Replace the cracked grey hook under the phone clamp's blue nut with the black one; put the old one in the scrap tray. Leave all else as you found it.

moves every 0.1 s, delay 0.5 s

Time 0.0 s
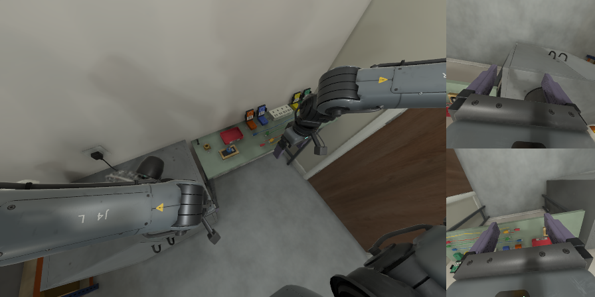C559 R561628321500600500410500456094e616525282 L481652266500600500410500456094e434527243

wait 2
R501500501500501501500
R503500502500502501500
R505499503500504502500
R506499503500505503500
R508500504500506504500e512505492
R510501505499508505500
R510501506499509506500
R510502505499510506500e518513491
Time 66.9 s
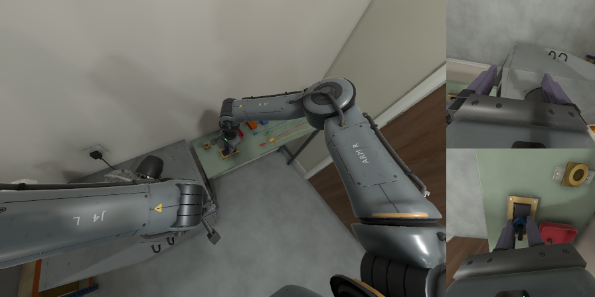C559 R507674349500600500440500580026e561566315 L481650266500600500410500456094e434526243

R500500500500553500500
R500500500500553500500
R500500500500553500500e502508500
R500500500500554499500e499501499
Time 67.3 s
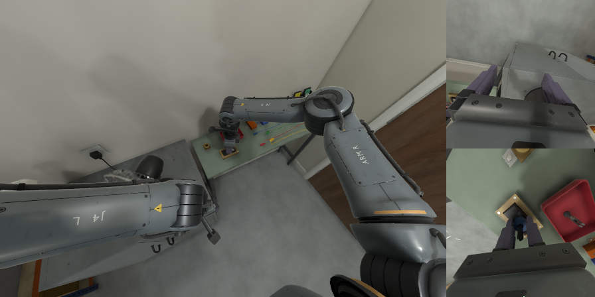C559 R507675349500600500517500599026e564572316 L481650266500600500410500456094e434526243

R500500500500554499500
R500500500500553500500e500498500
R500500500500553500500
R500500500500554500500e500500500
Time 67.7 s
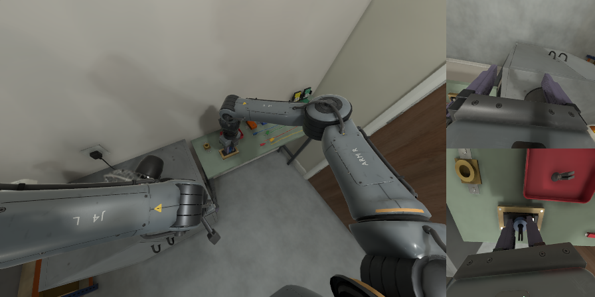C559 R507675349500600500583500556026e566578316 L481650266500600500410500456094e434526243

R500500500500554500500e500499500
R500500500500553500500e498498501
R500500500500553500500e500500500
R500500500500553500500e500501500
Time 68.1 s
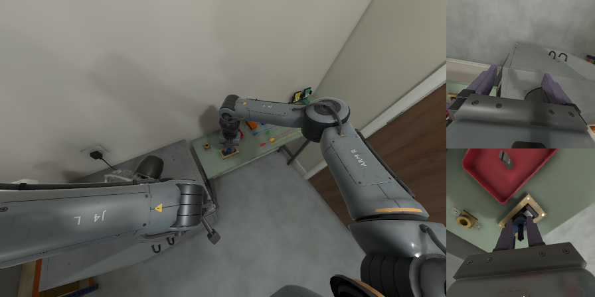C559 R507675349500600500597500477026e566579315 L481651266500600500410500456094e434526243

R500500500500554500500e500501500
R500500500500554500500e500500500
R500500500500554500500e498498501
R500500500500553500500e501499499
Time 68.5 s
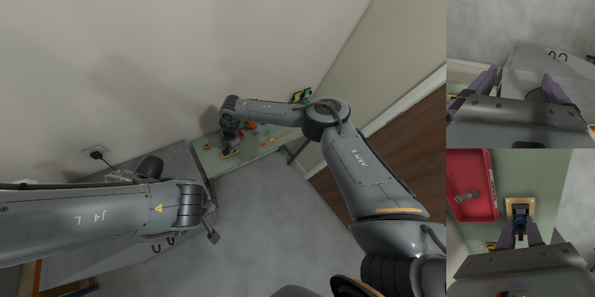C559 R507675349500600500550500413026e566579315 L481651266500600500410500456094e434526243

R500500500500553500500e500501500
R500500500500554500500e500502500
R500500500500550500512
R500500500500531500500
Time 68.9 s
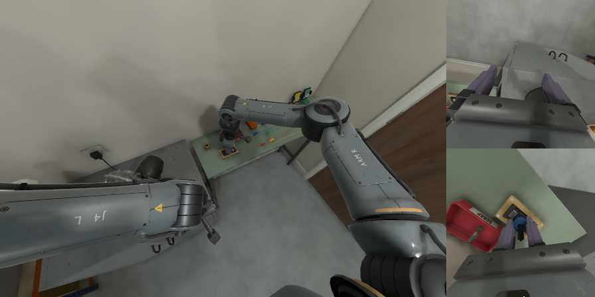C559 R507675349500600500471500404026e566579315 L481651266500600500410500456094e434526243

hold
hold
R500500500500500501500
hold
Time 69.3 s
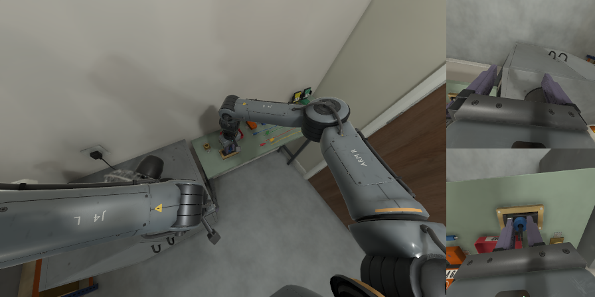C559 R507675349500600500410500456026e566579315 L481651266500600500410500456094e434526243

R500500500500496500500
R499500500500477500500e496491501
R499500500500457500500
R500499500500448500500
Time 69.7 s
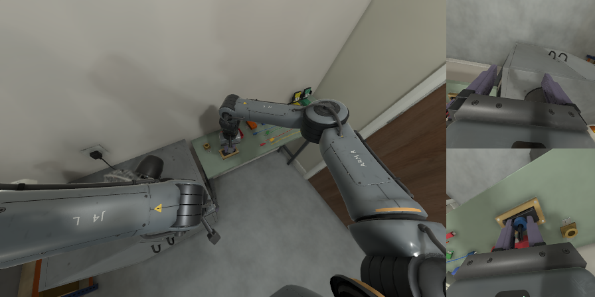C559 R507675349500600500402500482035e566581315 L481650266500600500410500456094e434526243

R501500500500447500500
R500500500500447500500
R500500500500446500500e495488501
R500500500500447500500
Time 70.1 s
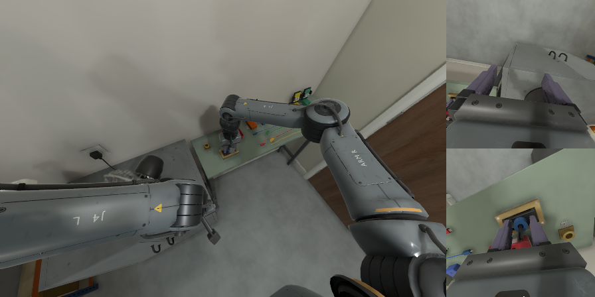C559 R507675349500600500405500468038e566579315 L481650266500600500410500456094e434526243

R500500500500447500500
R500500500500446500500e493487499
R500500500500446500500
R500499500500447500500e498492500
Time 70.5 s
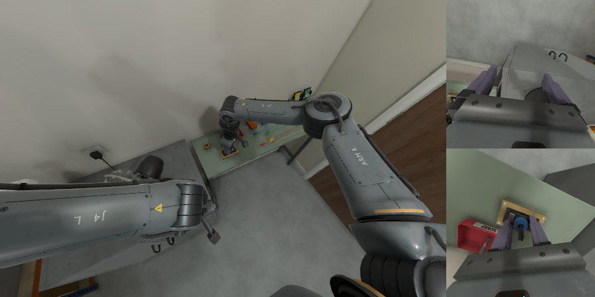C559 R507675349500600500458500409038e565575316 L481651266500600500410500456094e434526243

R500500500500447500500e502499501
R500500500500447500500e503503501
R500500500500447500500
R500500501500447500500e502500501
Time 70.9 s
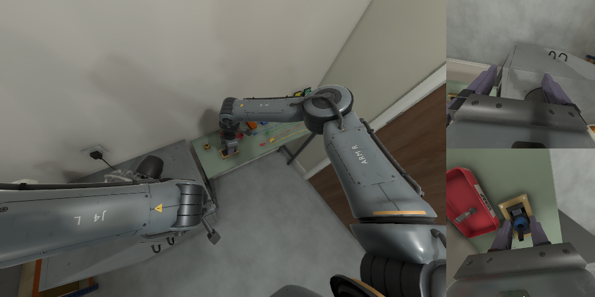C559 R507675349500600500537500407038e562570315 L481651266500600500410500456094e434526243

R500500501500446501500e502502500
R501501500500447500500e500499500
R500499500500447500500e500499500
R499500499500446500500e500501500
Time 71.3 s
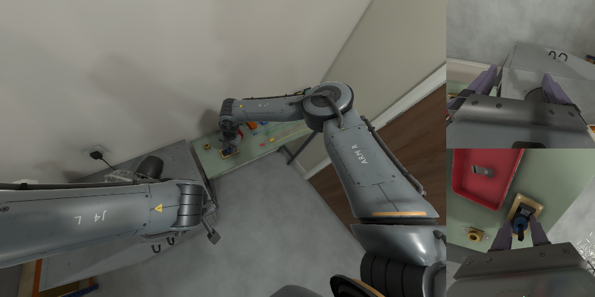C559 R507675349500600500593500464038e562569315 L481651266500600500410500456094e434526243

R500500500500446500500e500501500
R500500500500447500500e500500500
R500500500500447500500e500499500
R500500500500446500500e500499500
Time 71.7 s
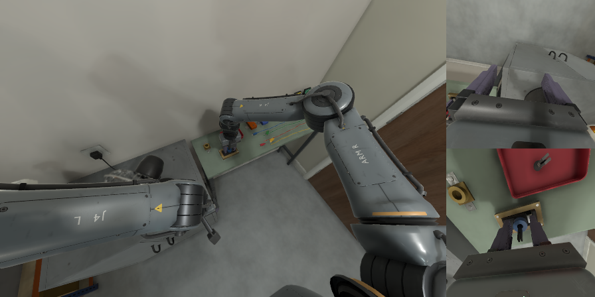C559 R507675349500600500590500543038e562568315 L481651266500600500410500456094e434526243

R500500500500446500500e500499500
R500500500500447500500e500498500
R500500500500447500500
R500500500499446500500
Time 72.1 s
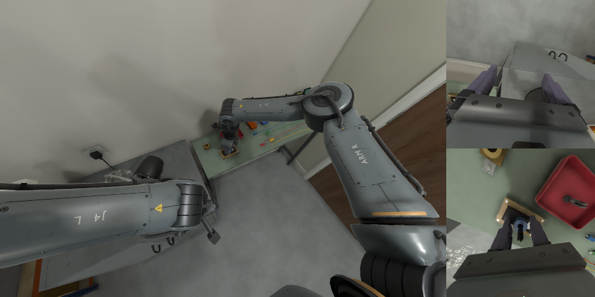C559 R507675349500600500530500595038e562568315 L481651266500600500410500456094e434526243

R500500500499450500500
R500500500500469500500
hold
hold
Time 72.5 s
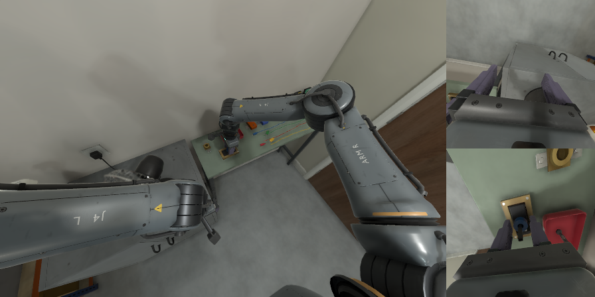C559 R507675349500600500451500587038e562567315 L481651266500600500410500456094e434526243

R500500500500500500462
hold
hold
hold
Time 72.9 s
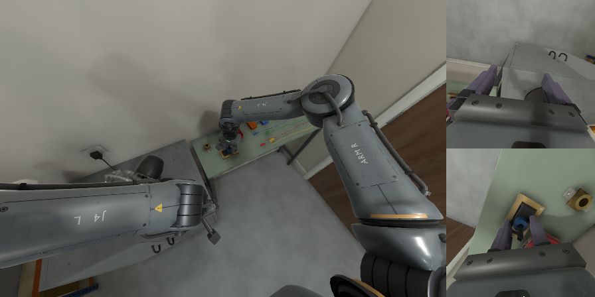C559 R507675349500600500407500538038e559563315 L481651266500600500410500456094e434526243

hold
hold
hold
hold
R500500500500522500500
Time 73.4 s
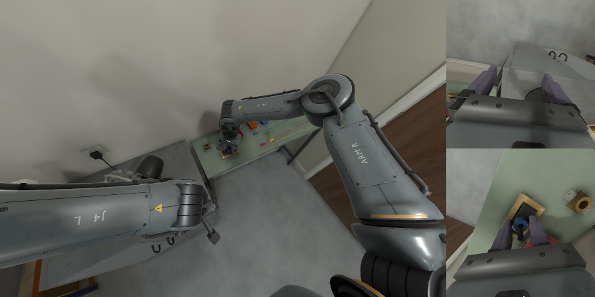C559 R507675349500600500407500536030e559563315 L481651266500600500410500456094e434526243

R500500500500545500500
R500500500500552500500
R500500500500552500500
R500500500500552500500
R500500500500552500500
R500500500500552500500
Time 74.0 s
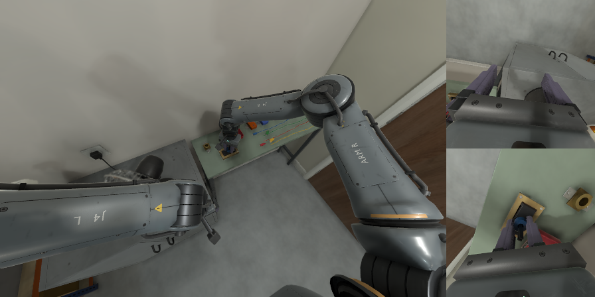C559 R507675349500600500413500549026e559564315 L481651266500600500410500456094e434526243

R500500500500552500500
R500500500500552500500
R500500500500552500500
R500500500500552500500
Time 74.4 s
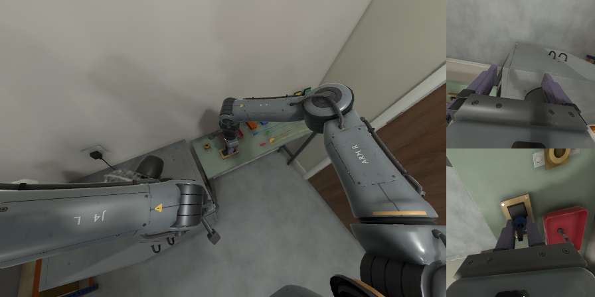C559 R507675349500600500474500597026e563570315 L481651266500600500410500456094e434526243

R500500500500552500500e502508500
R500500500500552500500e499500501
R500500500500552500500
R500500500500552499500e499500499
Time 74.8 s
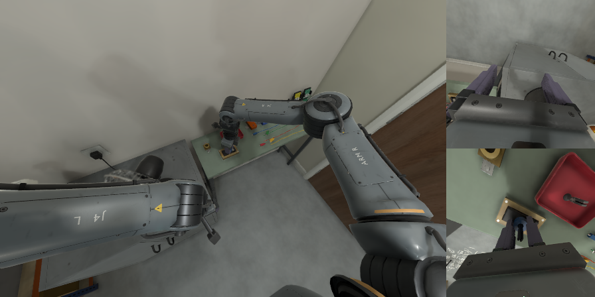C559 R507675349500600500551500586026e565576316 L481651266500600500410500456094e434526243

R500500500500552500500
R500500501500552500500e499497500
R500500500500552500500
R500500500500552500500e499501501
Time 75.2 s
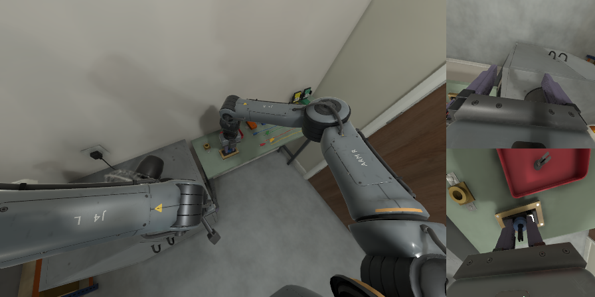C559 R507675349500600500597500523026e566579315 L481651266500600500410500456094e434526243

R500500500500552500500e500500500
R500500500500552500500e498499501
R500500500500552500500
R500500500500552500500e500501500
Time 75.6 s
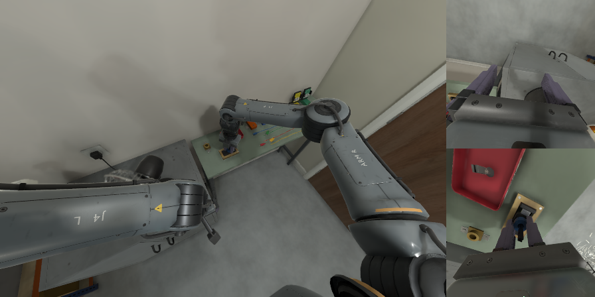C559 R507675349500600500585500447026e566579315 L481651266500600500410500456094e434526243

R500500500500552500500e499498500
R500500500500552500500e499497500
R500501500500553500500e499499500
R500500500500552500500e499498500
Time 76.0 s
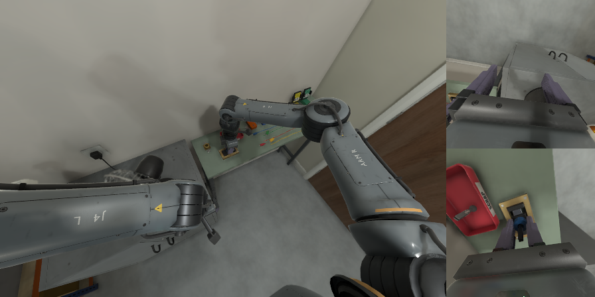C559 R507675349500600500522500402026e566579315 L481651266500600500410500456094e434526243

R500500500500550500500
R500500500500542500500
R500500500500531501500
R500500500500516500500
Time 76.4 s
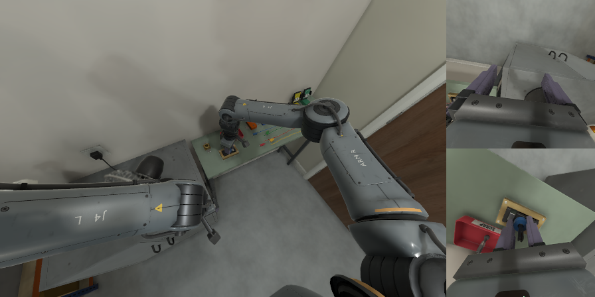C559 R507676349500600500445500416026e566579315 L481651266500600500410500456094e434526243

R500500500500505500500
hold
hold
R500500500500499500512
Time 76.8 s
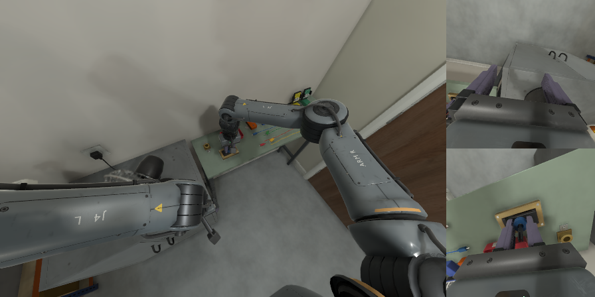C559 R507676349500600500403500475026e566581315 L481651266500600500410500456094e434526243

hold
R500500500500500500500
hold
hold
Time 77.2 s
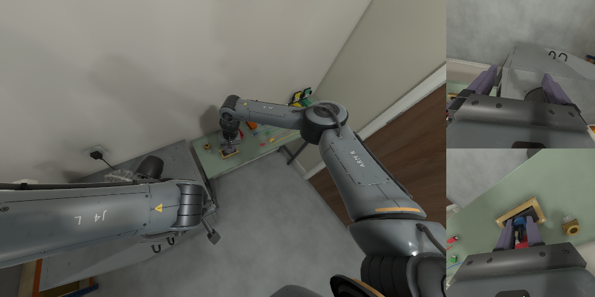C559 R507676349500600500401500489026e567582315 L481651266500600500410500456094e434526243

hold
R500500500500496500500
R500500500500477500500
R500500500500457500500e496489502
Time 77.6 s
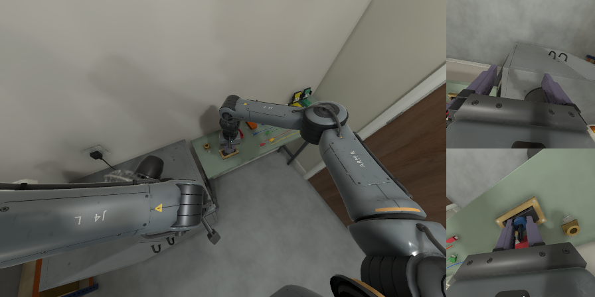C559 R507676349500600500401500489030e567582315 L481651266500600500410500456094e434526243

R500500500500448500500
R500499500500446500500
R501500500500445500500
R500500500500445500500e495486501
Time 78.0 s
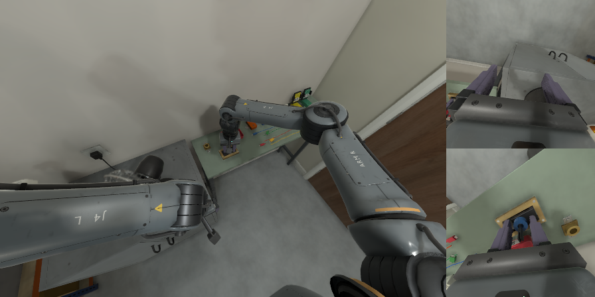C559 R507676349500600500401500486038e567582315 L481651266500600500410500456094e434526243

R500500500500446500500
R500500500500446500500
R500500500500446500500
R500499500500446500500
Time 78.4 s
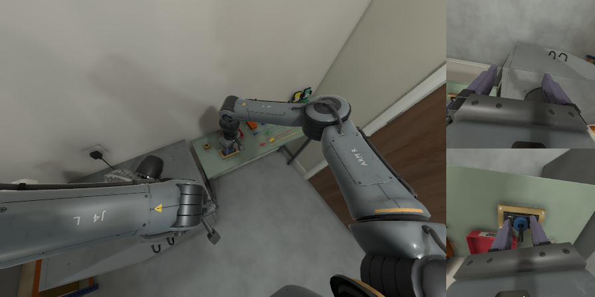C559 R507675349500600500435500424038e565577316 L481650266500600500410500456094e434526243

R500500500500446500500
R500500500500446500500e498495500
R500500500500446500500e499499500
R500500501500446500500e499500500
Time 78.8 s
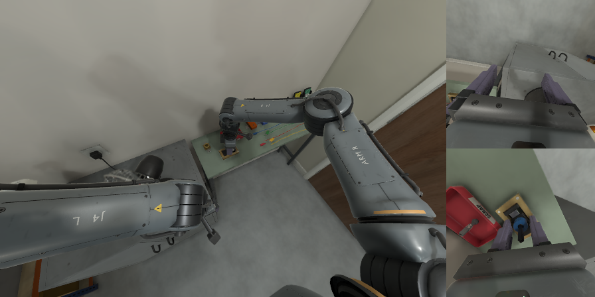C559 R507675349500600500513500401038e564572316 L481650266500600500410500456094e434526243

R500500501500446500500e502501501
R500500500500446500500
R500500500500446500500e502500501
R500499500500449500500
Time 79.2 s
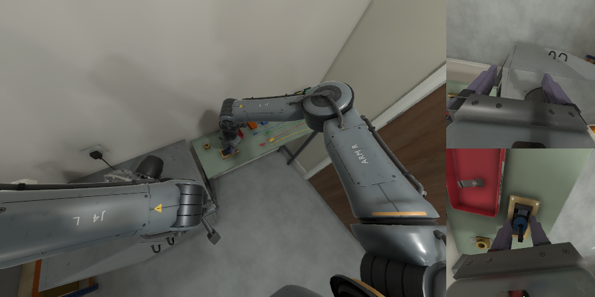C559 R507675349500600500582500443038e562568315 L481650266500600500410500456094e434526243

R501501500500469500500e501502500
R499500500500489501500
hold
R500499500500500500462
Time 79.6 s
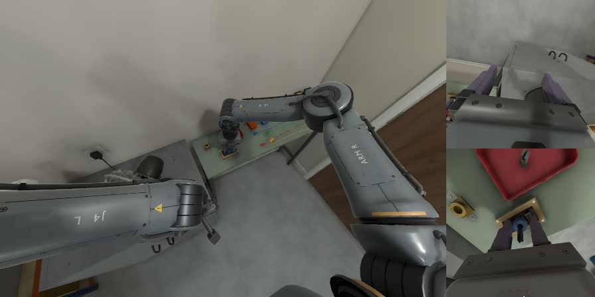C559 R507676349500600500598500522038e561568315 L481651266500600500410500456094e434526243

hold
hold
hold
hold
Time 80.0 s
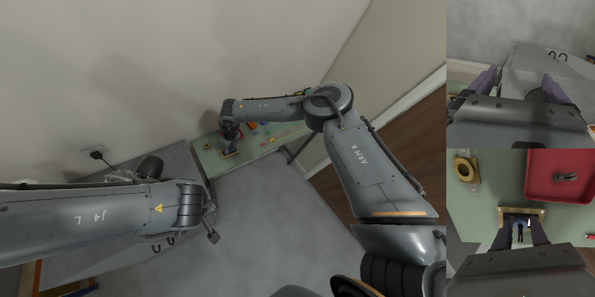C559 R507676349500600500576500565038e562569315 L481651266500600500410500456094e434526243

hold
R500500500500504500500
R500500500500523500500
R500500500500544500500
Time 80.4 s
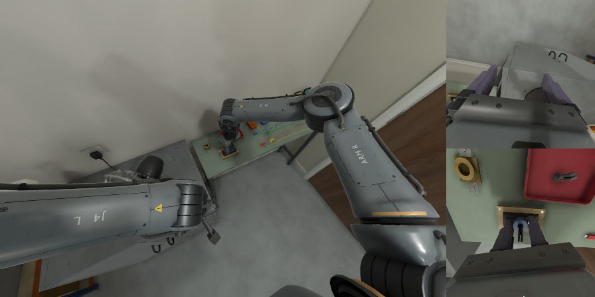C559 R507675349500600500576500565027e562569315 L481651266500600500410500456094e434526243

R500501500500552500500
R500500500500553500500
R500500500500554500500
R500501500500554500500e503510500
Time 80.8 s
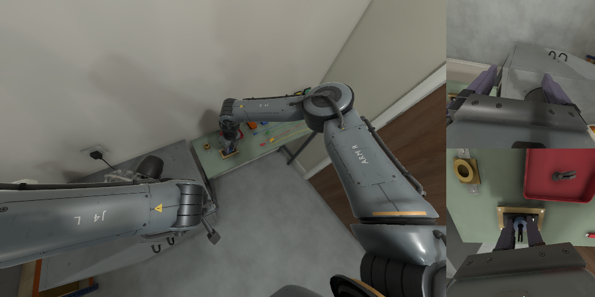C559 R507675349500600500580500559027e562569315 L481651266500600500410500456094e434526243

R500501500500554500500
R500501500500553500500
R500501500500544500500
R500500500500531500500e500502500
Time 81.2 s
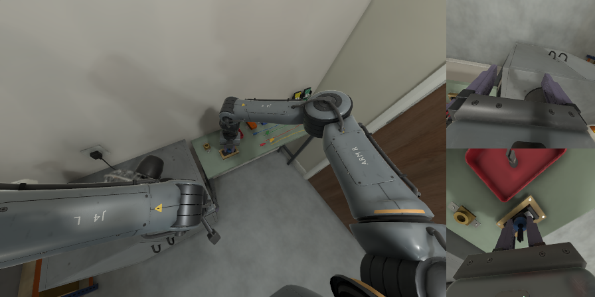C559 R507675349500600500599500485027e565574316 L481651266500600500410500456094e434526243

R500500501500518500500
hold
hold
hold
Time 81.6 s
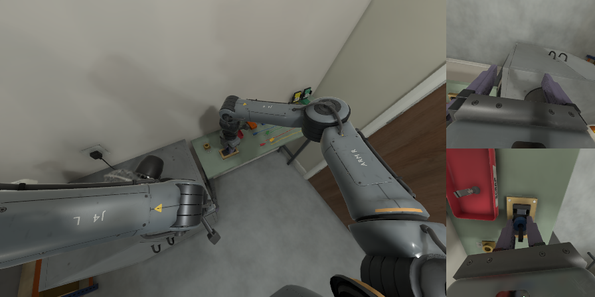C559 R507675349500600500559500419027e566579315 L481650266500600500410500456094e434526243

hold
hold
R501500501
hold
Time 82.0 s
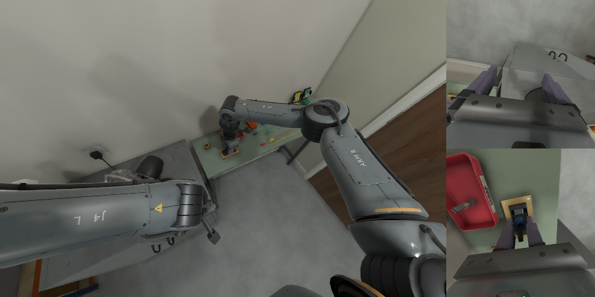C559 R507676349500600500544500410026e566580315 L481651266500600500410500456094e434526243

hold
R501500501500504500516
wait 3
R499501500
hold
R499495500500498500500
R500485500500492500500e500486502
R500473500500487500500e502474502
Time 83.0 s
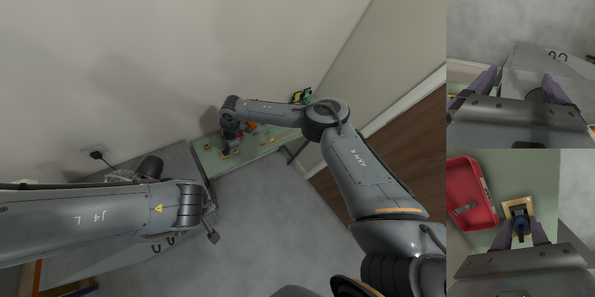C559 R507676350500600500542500409042e566580315 L481651266500600500410500456094e434526243

R500462500500485500500e503466500
R502459497500486500500e505462498
R505463491500486500500
R508474486499486499500
